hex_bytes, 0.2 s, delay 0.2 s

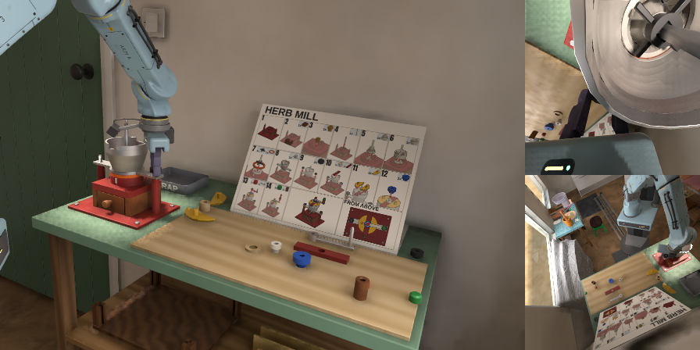R -236 307 979, 0 100 0, -37 0 93, 31. Base. Camera 429, 2 30 95, 100 -7 0

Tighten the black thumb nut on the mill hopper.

84C8017FB8007FF3B76B2800800800
